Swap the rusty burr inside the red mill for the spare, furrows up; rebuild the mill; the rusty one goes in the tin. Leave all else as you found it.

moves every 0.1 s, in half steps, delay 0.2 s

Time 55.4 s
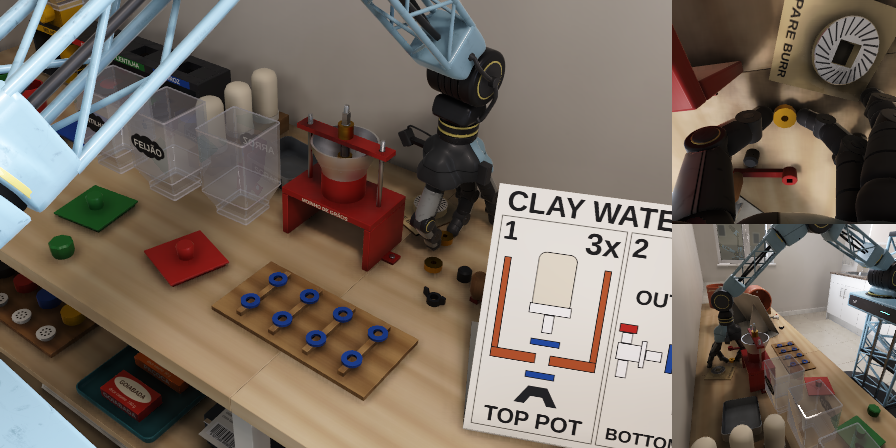C536 R548676488500600500572500569027t500475676i530594677m500525678r470598675e484534425

R500474500m500503500
R498454499t500497500i500513493r500511494
R493426490500498500500i500519490r500515491
R487406481502496501500i500523485r500515491
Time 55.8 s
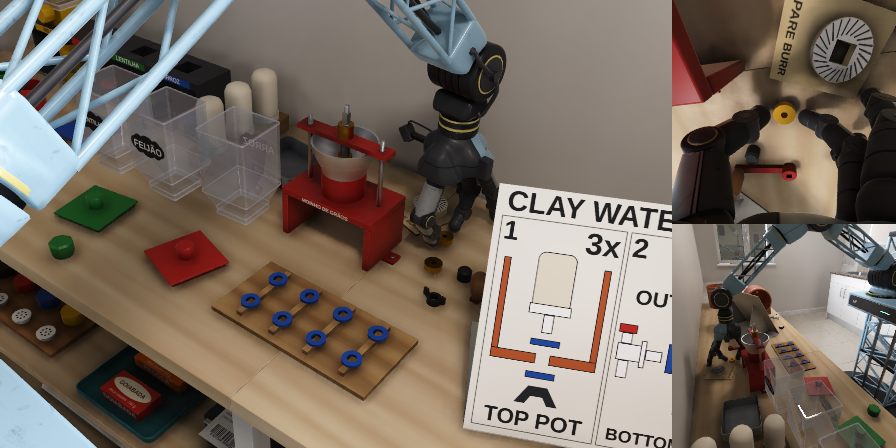C536 R548671488500600500572500569033t500471676i530596676m500528678r470600674e483531424

R476394465503494499500t500499500r500511492
R466394449503492499500i500510491r500510492
R454400437501490498500i500511491r500509493
R445404431501490498500m500501501r500508493
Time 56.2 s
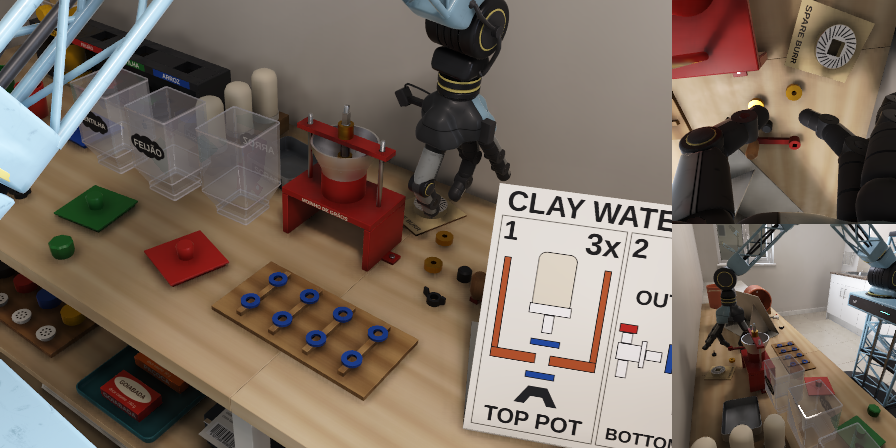C536 R545653483501600502570498571035t500470676i530615665m500528678r470615665e479518418

R437410436501492498500
R432414447501492498500i500504496
R433424469500492500500
R434432496500492500500i500502498
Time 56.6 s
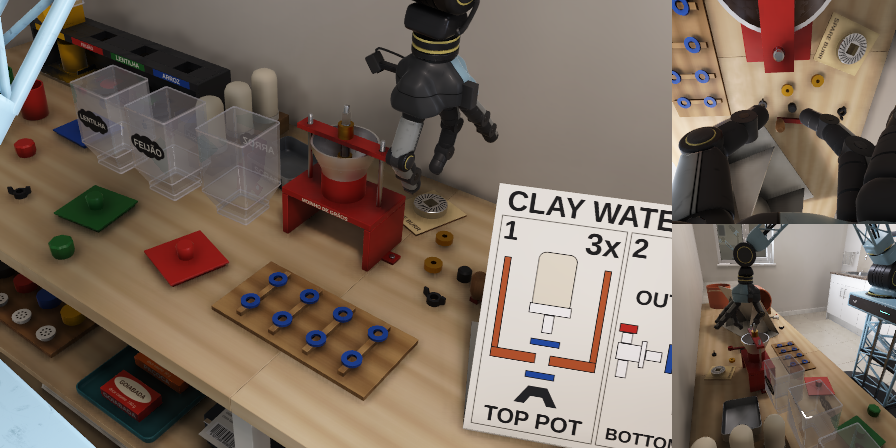C536 R531632469504600504564494576036t500470676i530623658m500529678r470624657e464493400

R430438534500492500500i500504496
R426442565501492498500
R433452586501492498500i500504496
R444466589501494498500
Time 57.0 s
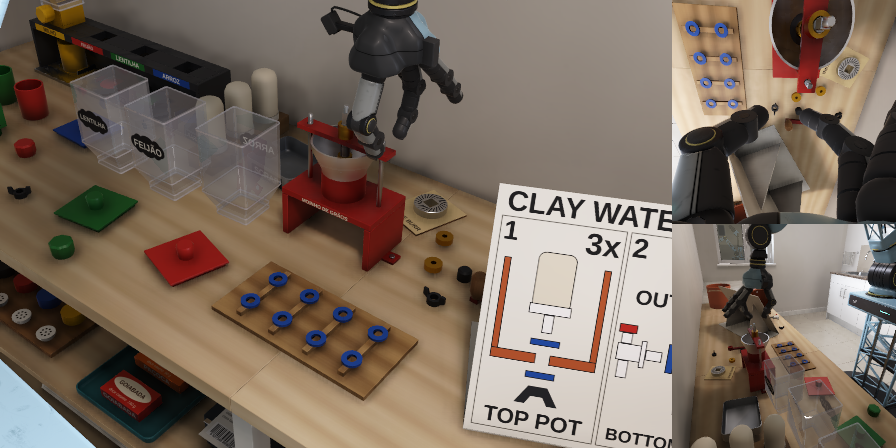C536 R519619472504600506560493579036t500470676i530622659m500529678r470624657e456486394

R460482574502496501500
R472494553
R486498526
hold
